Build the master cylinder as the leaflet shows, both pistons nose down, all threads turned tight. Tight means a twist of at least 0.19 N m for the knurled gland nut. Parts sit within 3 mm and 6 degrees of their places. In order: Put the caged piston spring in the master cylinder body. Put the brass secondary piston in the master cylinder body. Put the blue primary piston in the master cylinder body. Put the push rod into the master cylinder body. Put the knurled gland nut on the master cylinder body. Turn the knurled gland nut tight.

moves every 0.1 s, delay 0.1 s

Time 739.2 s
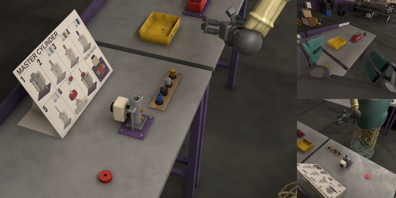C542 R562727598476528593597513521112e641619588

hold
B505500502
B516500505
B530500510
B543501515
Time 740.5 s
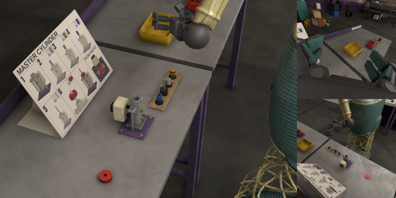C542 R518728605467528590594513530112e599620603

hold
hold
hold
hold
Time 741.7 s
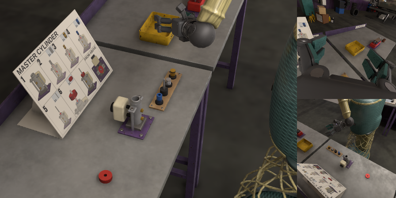C542 R519731605459536584591507541097e601619610

R501516500494486490494
R501516499494485489500
R502516499494485489494
R502515500493485490500
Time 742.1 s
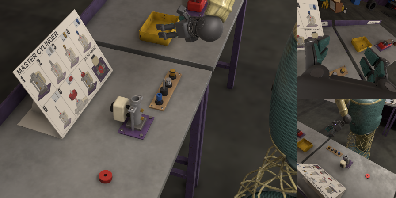C542 R520739605449550570580497560084e604621625

R502515500493485490495
R502515499494485490500
R502515499494486490494
R502514499494486490500
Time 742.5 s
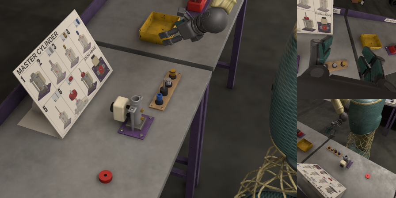C542 R521744604444563554565493575076e608624638

R503515499493485490494
R503515500493485490500
R502515500494486490494
R502516499494486489500
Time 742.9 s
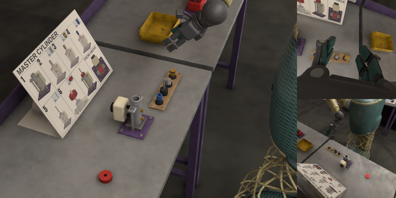C542 R522751604445576535546493588063e612629654

R502516498494485489494
R503518499494485490500
R504522500494486490494
R503527500494487490500
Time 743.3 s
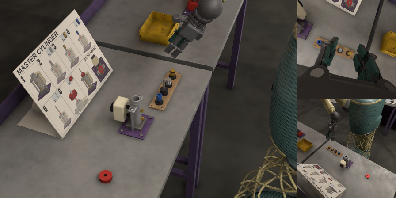C542 R523759604452586516524495597050e615637666

R501531499494488492500
R501528499496492495500
R501521500498496497500
R501511499
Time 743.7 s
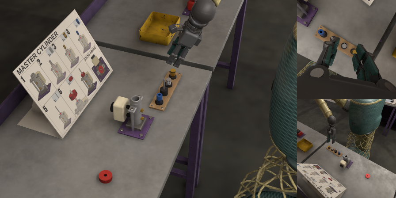C542 R524772604460592503509500600047e610648676

hold
hold
hold
R497506500500500500497
R494515500500500500494
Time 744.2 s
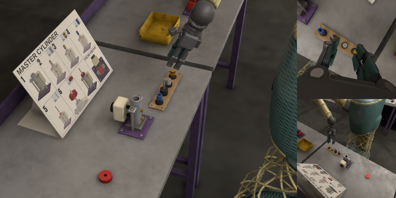C542 R524773604460592503508501600046e608649676

R489526500
R486534501500500500496
R487535501
R491532500
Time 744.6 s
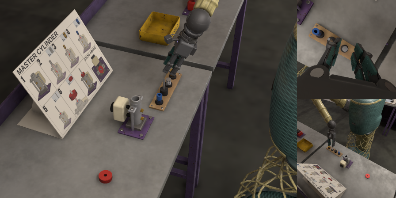C542 R520784604461592503508500600036e600654675

R496524500
R499517500
R500509500
R501502500501500500497
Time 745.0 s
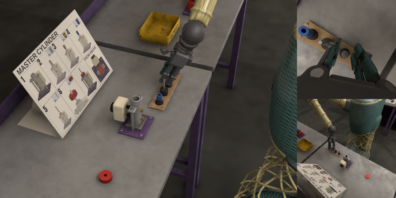C542 R518796604461592503508501600037e592662676

hold
R500499499500500500466
hold
hold
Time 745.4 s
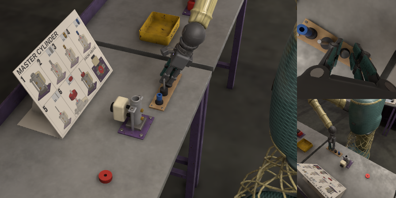C542 R518796604461592503508500600019e591662676

hold
hold
hold
R500492500
R500483500
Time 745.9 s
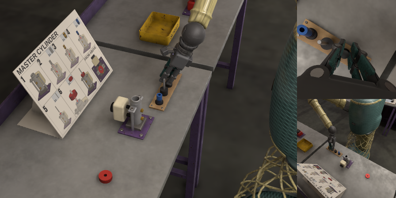C542 R518796604461592503508500600019e592661675

R501470499
R501459498
R499452496
R498451493500499500500
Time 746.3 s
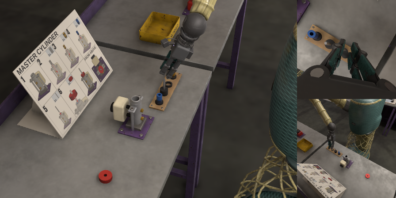C542 R518781604460592503508500600019e602651674

R493456482500497500500
R489464470500495500500
R484477459500493500500
R482489452500491500500
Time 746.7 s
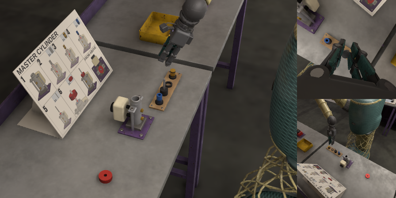C542 R515764596460592502504500600019e605645669

R482496451500491500500
R482498451500491501500
R482499451499491501500
R482500451499491500500
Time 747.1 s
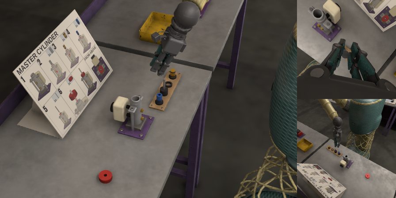C542 R506761572460592497489499599019e590644654

R483500454500492500500
R485499458500493501500
R489499468499494501500
R492499480499496500500
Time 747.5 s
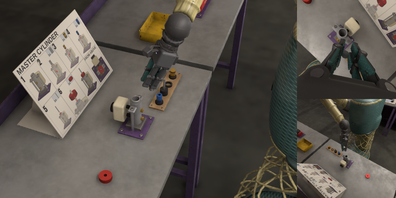C542 R500761555461592493479499598019e581646645

R496500491
hold
hold
hold
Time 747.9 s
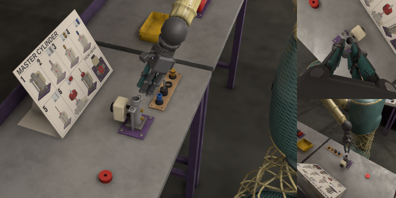C542 R497761549462592490476500597019e577648642

R494501500
R487501499
R479502498
R475503498
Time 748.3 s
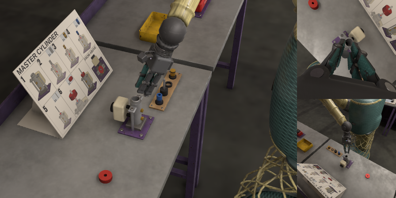C542 R495761549462592490476500597019e576649642

R481507499
R489511500500500501500
R496512499
R499510499500500501519
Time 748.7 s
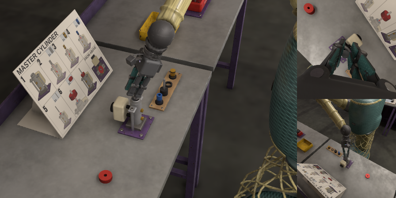C542 R486765549462592490475500597019e570654640

R500506500500500500500
hold
hold
hold
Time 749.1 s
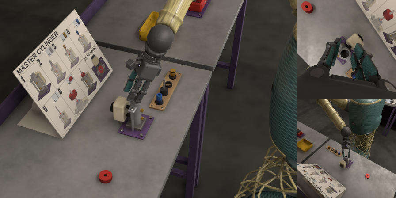C542 R486767548461592490475500597038e569654639

hold
hold
R501498501
R502492503
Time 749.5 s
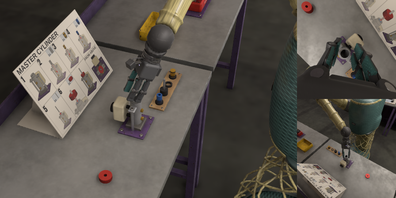C542 R486767548461592490475500597038e569654639

R505487507500502500500
R512492522500504500500
R519500536500506500500
R523504545500508500500
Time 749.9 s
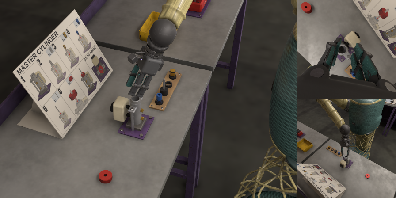C542 R490764556461592492480500598038e577650646

R525506548500509500500
R526508548500509500500
R526508548500509499500
R525508548501509499500
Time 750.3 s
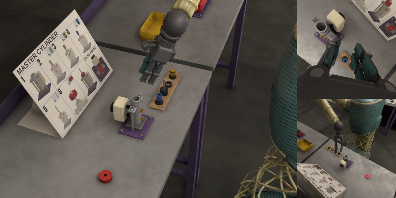C542 R501767576460591497493500600038e590647659

R525508548501509500500
R525508548500509500500
R525508548500508499500
R525512547501508499500
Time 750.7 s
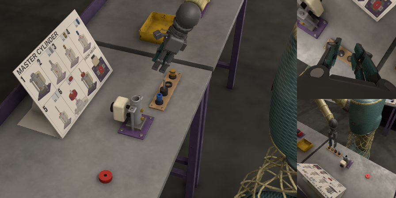C542 R511770595459591501505501600038e600647668

R523518544501508499500
R517528533501507500500
R511537523501505500500
R505533512
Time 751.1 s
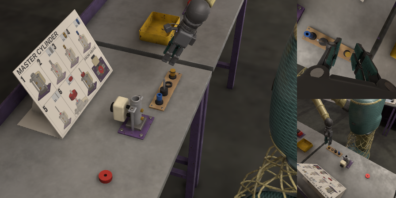C542 R522780615460591506517500599038e609653680

R502523504
R500511500
R500503499
hold
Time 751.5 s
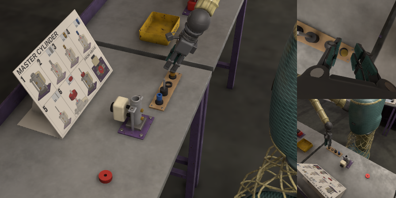C542 R523789617461592507518500598038e605656681

hold
hold
R500506499
R500512499
R499515500
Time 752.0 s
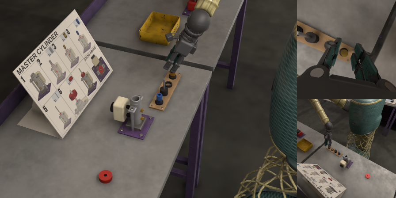C542 R523790617461592507518500598038e605657681

R499513500
R500507500
R501502499
hold
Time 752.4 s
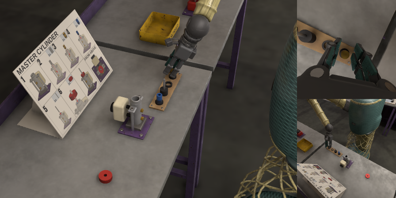C542 R522795617461592507518500598038e601660682

R500500500500500500462
hold
hold
R500500499
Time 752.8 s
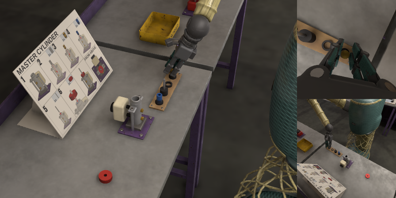C542 R522795617461592507518500598021e601660682

hold
hold
hold
R500492500
R500482500
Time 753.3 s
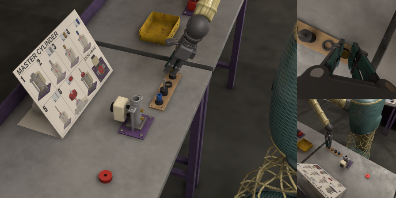C542 R522795617461592507518500598021e602660681

R501468499
R501457498
R499451496
R497450492500499500500
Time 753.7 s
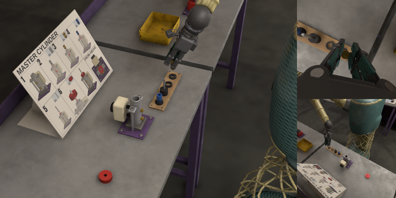C542 R523782617461592507518500598021e609652680

R493455481500496500500
R488464468500494500500
R483478458500493499500
R481490452500491499500
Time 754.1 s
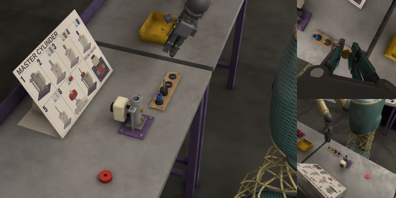C542 R519761606460592505511500599021e613642671

R481497451500491500500
R482499451499491501500
R482499450499491501500
R481499450499491500500
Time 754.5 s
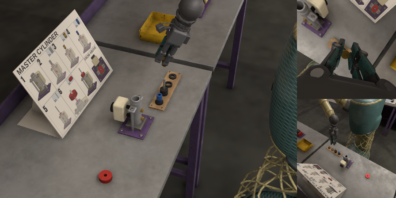C542 R511760585461592500498500600021e598641659

R481499450500490500500
R482499451500490501500
R483499453499491501500
R485499458499493500500
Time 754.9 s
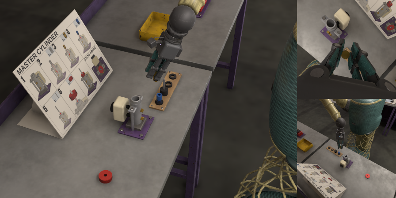C542 R502760563461592494484499599021e585644647

R488499468500494500500
R492500479500496501500
R496500491499498501500
hold
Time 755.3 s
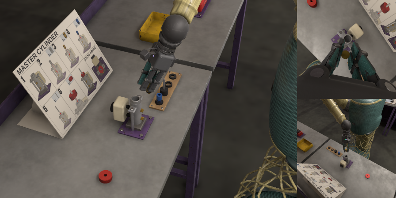C542 R498760551462592491477499597021e579645641

R500499500
hold
hold
hold
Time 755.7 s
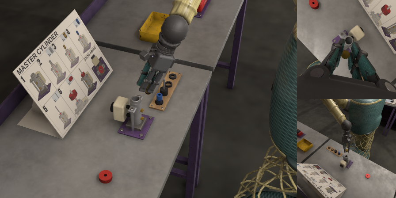C542 R497759550461592490476500597021e579646641

R494500500
R486501498
R477503496
R474505495
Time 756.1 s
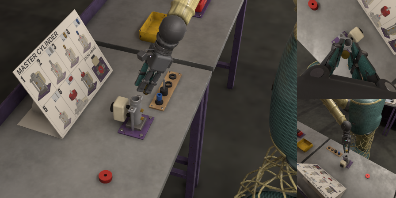C542 R493760549461592490476500597021e575648640

R482509497
R492512499
R498512500
R500511500500500500517
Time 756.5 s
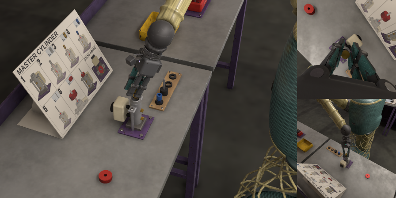C542 R486764548461592490476500597021e571652638

R500507500
hold
hold
hold
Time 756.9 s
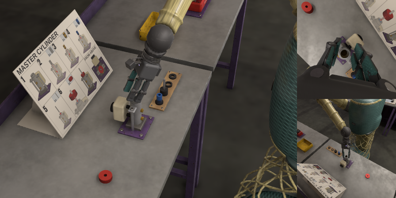C542 R486767548462592490476500597038e570653638

hold
hold
hold
R502493502500501500500
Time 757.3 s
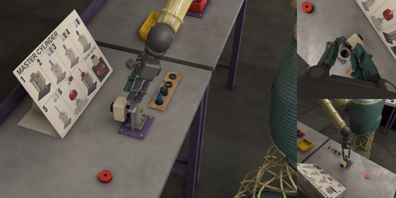C542 R486767548462592490476500597038e570653638

R505488507500502500500
R514494519500503500500
R523504530500505500500
R527511537500507501500
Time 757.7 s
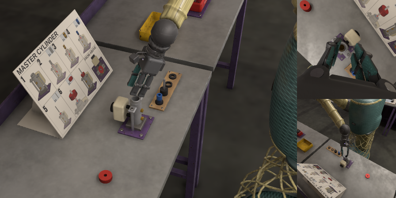C542 R491764554461592492479500598038e574650641

R529515540500508501500
R528520538500508500500
R525525535500507499500
R519533527501505499500
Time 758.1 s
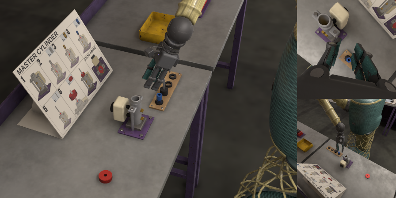C542 R504774573459591496492501600038e584646651

R513537517501503500500
R506531508500502500500
R503521503
R501510501
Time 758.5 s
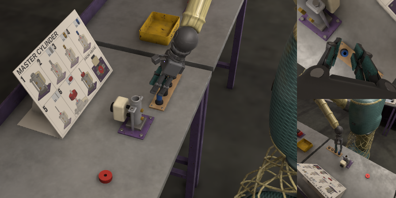C542 R508787578459591498495500600038e580651652

R500503500
R500500499
hold
R500501500
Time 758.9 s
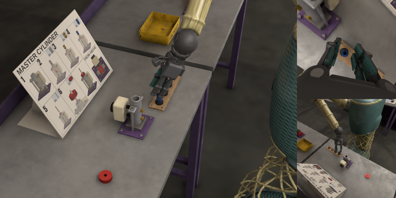C542 R508788578459591498495500600038e580652652

R500506500
R500511500500500500497
R500514500
R500513499
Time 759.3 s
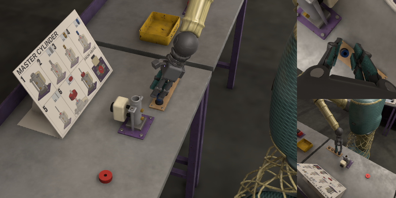C542 R508791578460591498495500600035e578653652

R500507499
hold
hold
R500500500500500500465
hold
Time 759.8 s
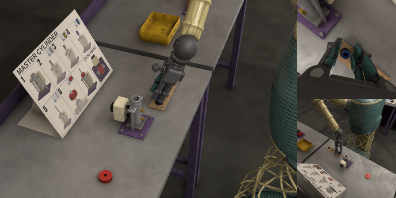C542 R508794578459591498495500600035e576656652

R500500500
hold
hold
hold
R500493500
